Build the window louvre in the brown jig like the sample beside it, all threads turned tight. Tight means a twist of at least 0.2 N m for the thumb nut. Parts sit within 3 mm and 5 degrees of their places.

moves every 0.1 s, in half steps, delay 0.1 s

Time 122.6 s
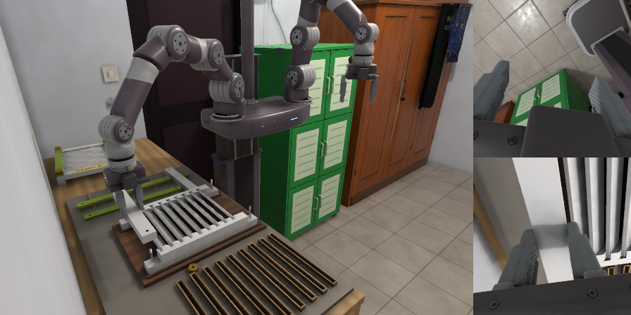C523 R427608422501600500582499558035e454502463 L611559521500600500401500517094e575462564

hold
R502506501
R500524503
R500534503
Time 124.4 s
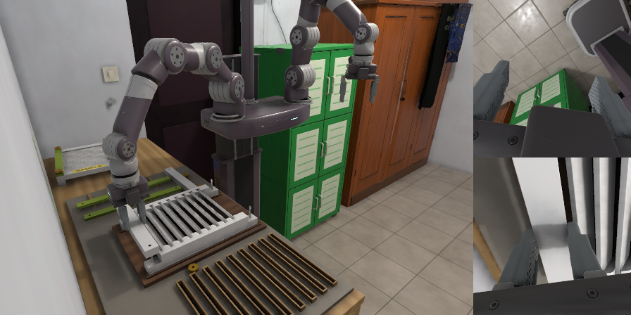C523 R427619422501600500582499558035e452510460 L611559521500600500401500517094e575462564

R500498500
hold
R498498499
R497496500
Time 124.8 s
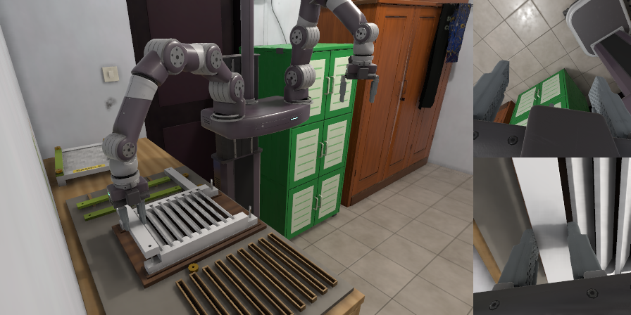C523 R426620422501600500582499558035e452511460 L611559521500600500401500517094e575462564

R499496502
R497496503
R499498504
R500498506
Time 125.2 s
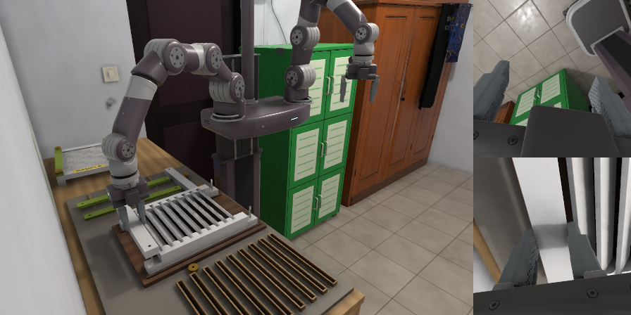C523 R426620422501600500582499558035e452511460 L611559521500600500401500517094e575462565

R502498504
R505498504
R504500501
R500502500
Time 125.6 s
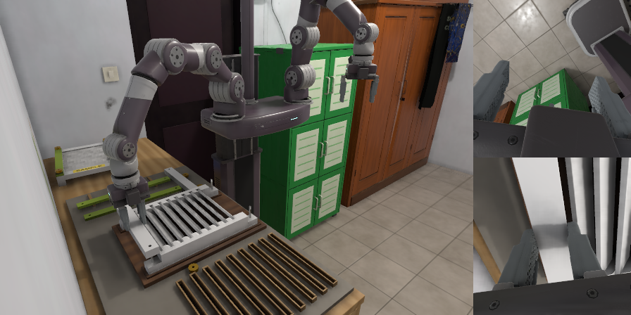C523 R427620422501600500582499558035e452511460 L611559521500600500401500517094e575462564

R499504502
R499506502
R500504500
R502500501
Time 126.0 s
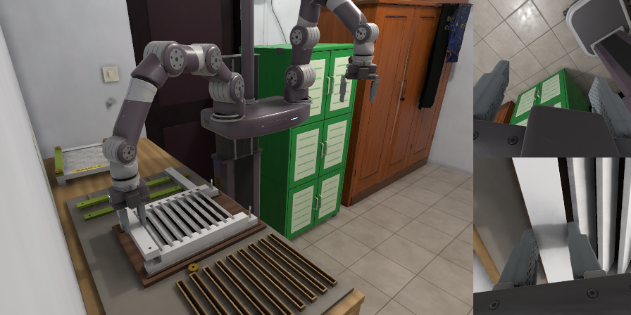C523 R426622422501600501582499558035e451512459 L611559521500600500401500517094e575462564

hold
hold
R500508503
R500518503
R500522503
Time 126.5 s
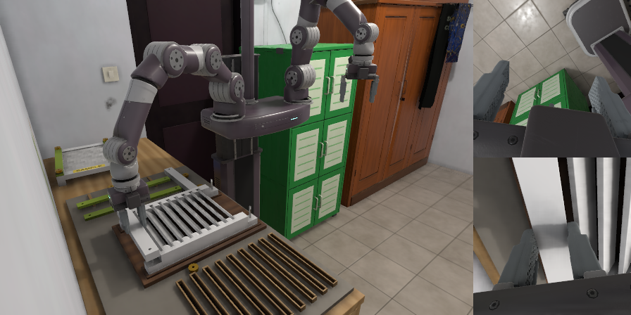C523 R426623422501600500582499558035e451514459 L611559521500600500401500517094e575462564

R502520501
R502512501
hold
hold
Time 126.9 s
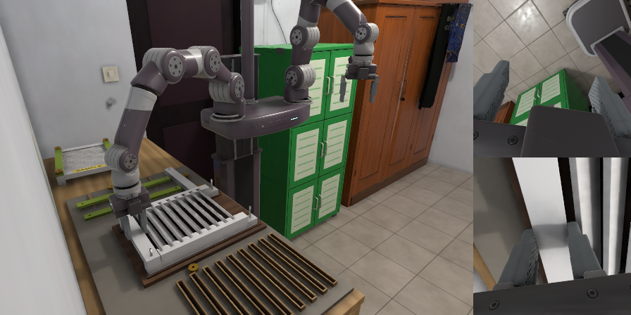C523 R426627422501600500582499558035e451516458 L611559521500600500401500517094e575462564

R500498503500500500510
R500498503500500500506
hold
hold
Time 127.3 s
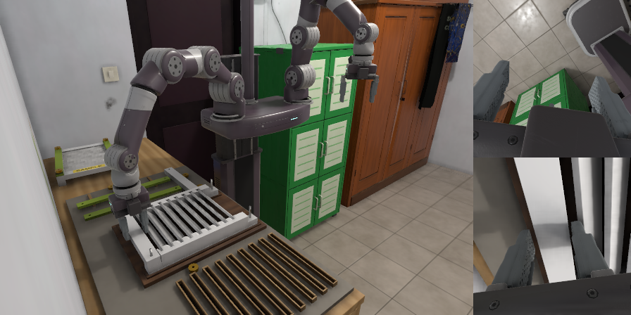C523 R426627422501600500582499558041e451516458 L611559521500600500401500517094e575462564

R502486501
R502464501
R520460507
R558474516
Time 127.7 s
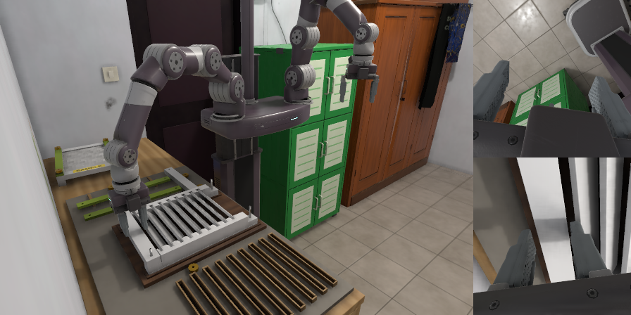C523 R427623422500600500582500558041e451514459 L611559521500600500401500517094e575462564

R585486521
R595490525500498500500
R598490524500498500515
R598490524
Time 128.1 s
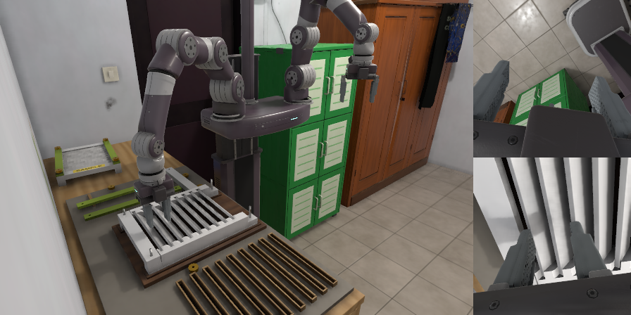C523 R445620426500600500581500558041e460505460 L611559521500600500401500517094e575462564

R598490524
R598490524
R598492524503498497500
R597492526
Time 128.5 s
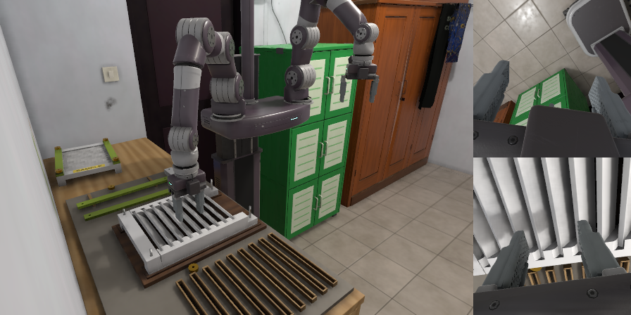C523 R466618431499600500581500559056e473499460 L611559521500600500401500517094e574462564

R587492522
R565492517
R540494511
R518498507
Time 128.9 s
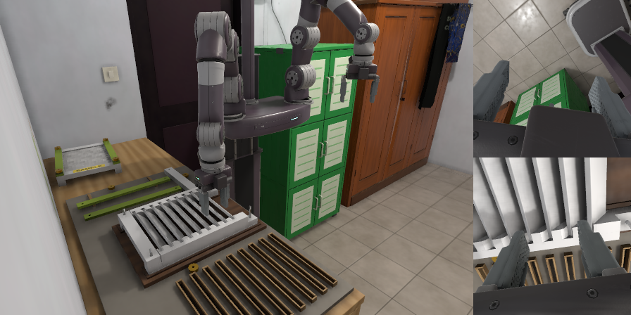C523 R483617436500600501581500559056e486495462 L612559521500600500401500517094e574462564

hold
hold
hold
B498500500
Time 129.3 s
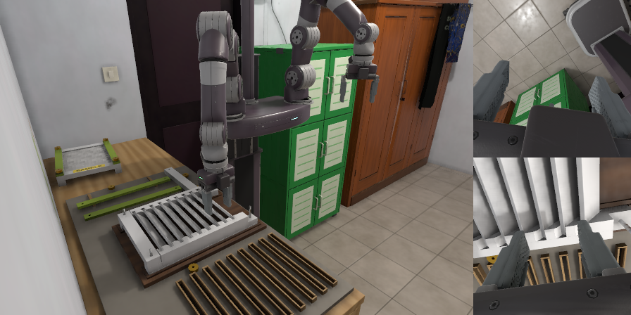C523 R484617436500600501581499559056e486495462 L611559521500600500401500517094e574462564

B491501500
B481503500
B472505500
B463506500
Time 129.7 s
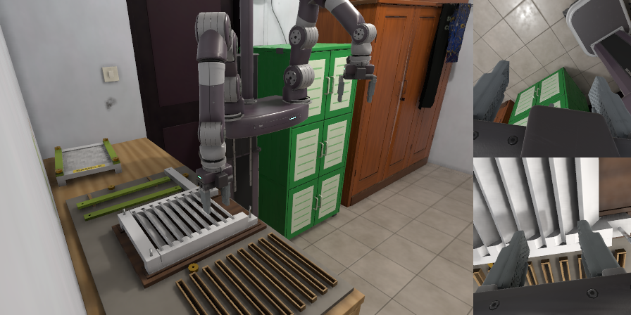C523 R481617440500600502581499559056e484495465 L609560525500600501401500517094e572462568

B455507500
B448508501
B442509501
B438510500
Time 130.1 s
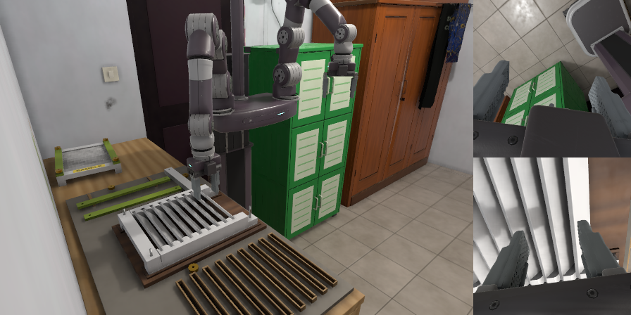C523 R470617463500600502581499559056e472495489 L598559548500600500401500517094e561462592

B436510500
B435510500
B434510500
B435510501
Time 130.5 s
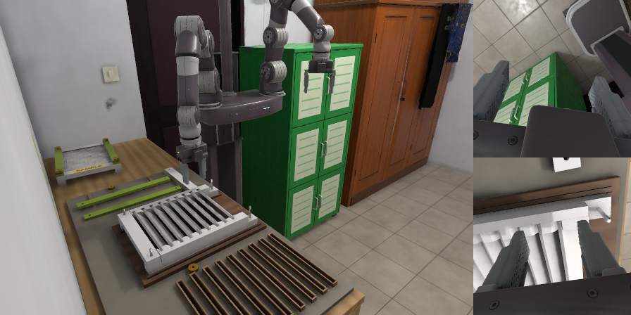C523 R457617489500600501581499559056e459495515 L585559575500600500401500517094e548462618

B439510501
B443509500
B449508500
B456507500
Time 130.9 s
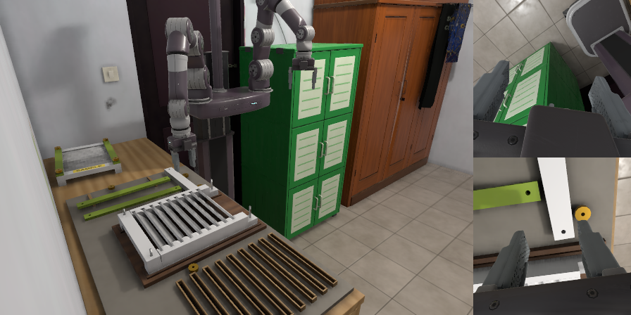C523 R446616513501600501580499559056e448495538 L573559599500600500401500517094e536462641

B464506500
B472504500
B481503501
B491502500
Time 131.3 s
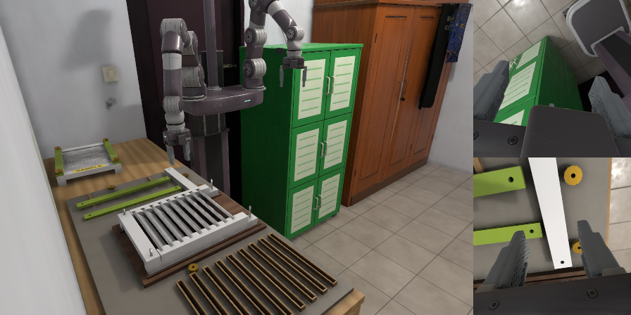C523 R440616525501600501580499559056e442495550 L567559611500600500401500517094e530462653

hold
R504500495
hold
hold
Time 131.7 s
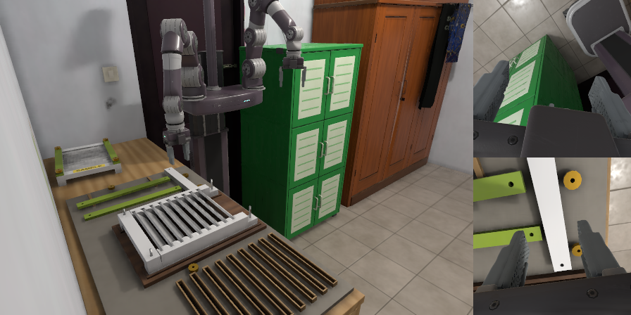C523 R440617524500600501580499559056e442495550 L568560610500600500401500517094e530462653

hold
hold
hold
hold
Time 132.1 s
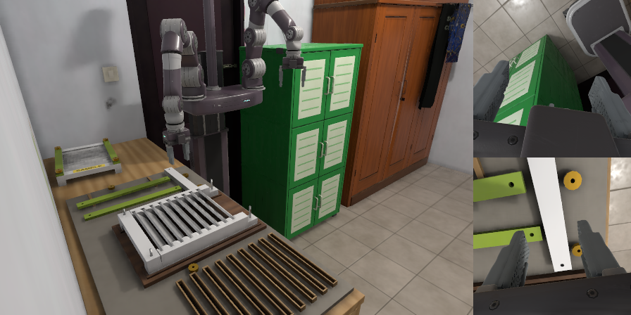C523 R440616525500600501580499559056e442495550 L567559610500600500401500517094e530462654

R500520503
R499544504
R497566503
R497578503
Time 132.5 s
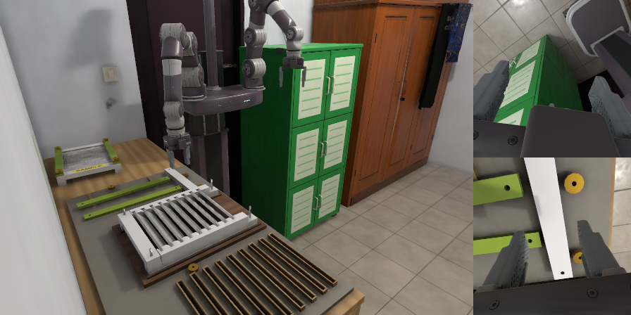C523 R440626525500600502580499559056e441502546 L567559610500600500401500517094e530462654

R499568504
R500550503
R500534503
R500524503
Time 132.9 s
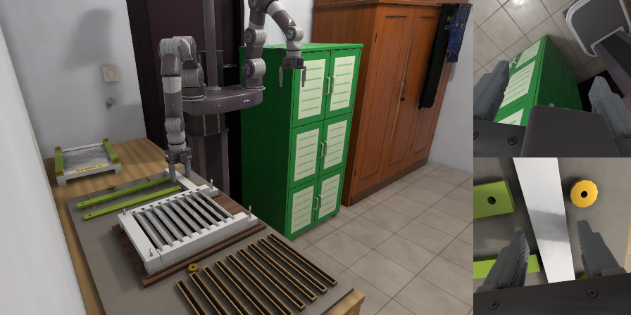C523 R440637525500600502581499559056e441512541 L567559610500600500401500517094e530462654

R500512503
hold
hold
hold
R500498503499500502460
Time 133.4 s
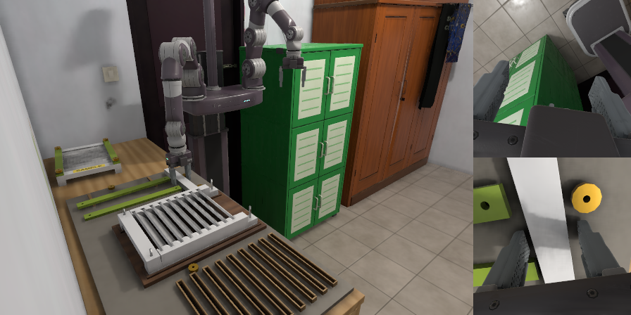C523 R440640525500600501580499559056e441515540 L567559610500600500401500517094e530462654

R500498503499500502460
R499498502500500500460
R499498502500500500490
R500482500500500500490
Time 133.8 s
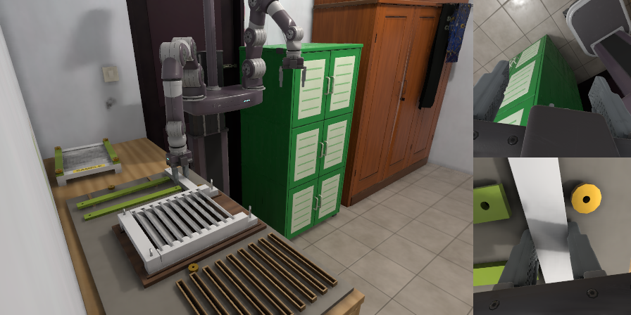C523 R440640525500600501580499559035e441515540 L567559610500600500401500517094e530462654

R502456501500500500490
R516442503
R543440505
R566440507500502500500
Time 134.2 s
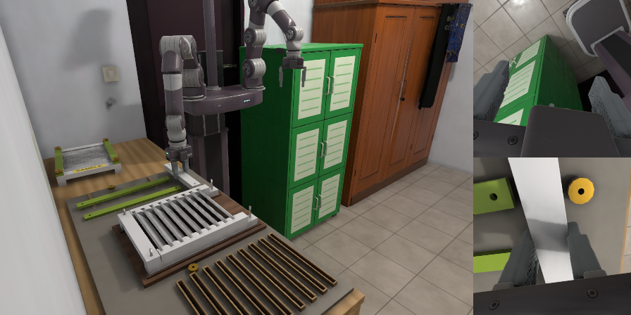C523 R441632525500600501581500559035e442508543 L567559610500600500401500517094e530462653

R574440506
R574440506
R573440505
R564448505501502498500
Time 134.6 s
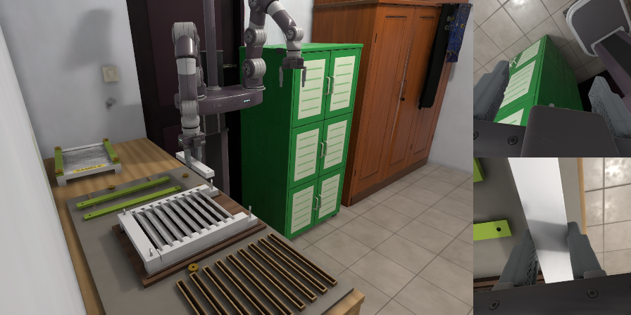C523 R458618526499600500581501558035e456495552 L568559610500600500401500517094e530462653

R550460504
R531474503
hold
R502496501
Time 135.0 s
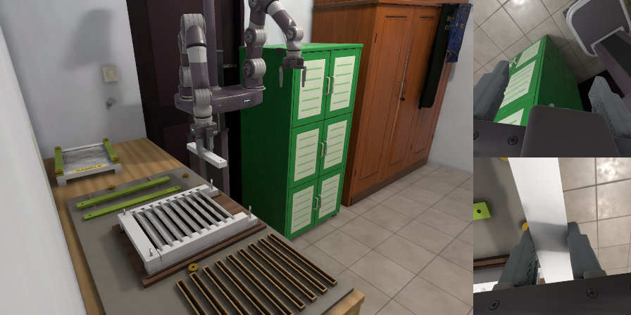C523 R467611526499600501582500558035e460491555 L568559610500600500401500517094e530462654

hold
hold
hold
hold
B506498500
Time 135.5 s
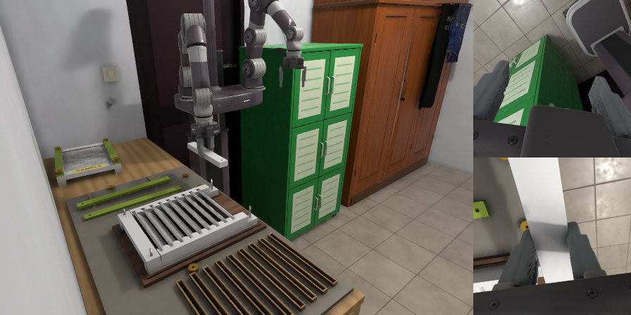C523 R467611526499600501582500558035e460491555 L567559610500600500401500517094e530462654

B517496500
B530493500
B540491500
B549489500
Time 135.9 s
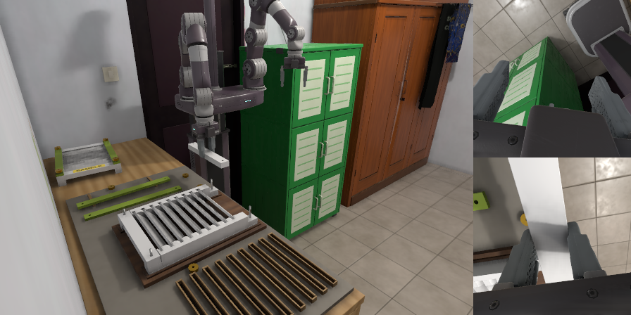C523 R469610521500600500582500558035e463491549 L569559605500600500401500517094e533462647

B555487500
B557486500
B558486500
B556487500
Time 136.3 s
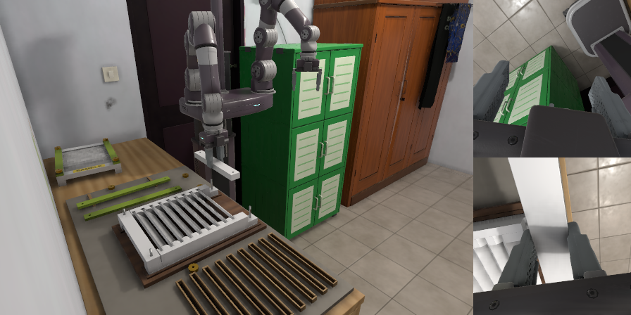C523 R479611497499600501582500558035e472491526 L580560581500600500401500517094e542462625

B551488500
B543489500
B534492501
B523495501
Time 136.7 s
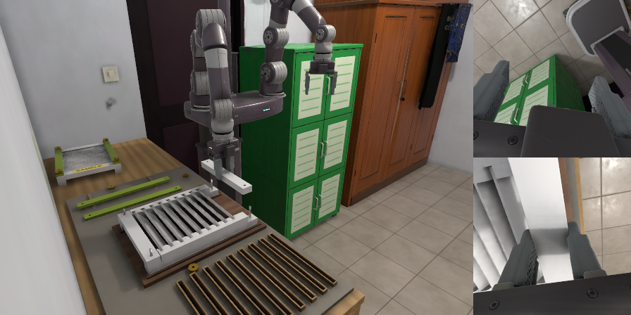C523 R489611473499600502582500558035e482491502 L589560557500600501401500517094e552462600

B511497500
hold
hold
hold
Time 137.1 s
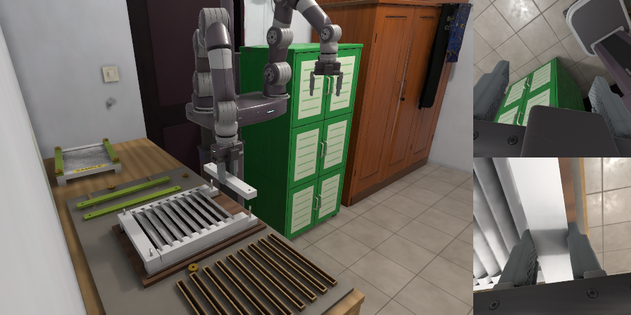C523 R490611470499600501582500558035e483491499 L590559553500600500401500517094e553462598

hold
hold
hold
hold
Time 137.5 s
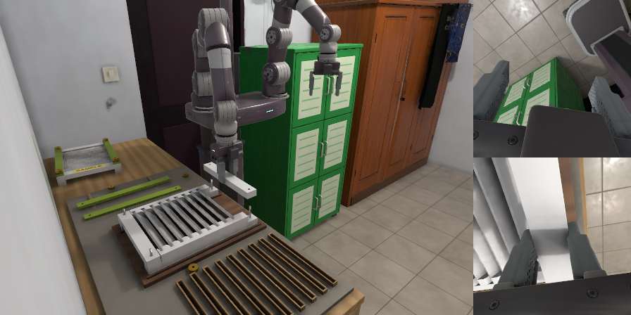C523 R490611470499600501582500558035e483491499 L591560553500600500401500517094e553462597

hold
hold
R503516500
R505534497
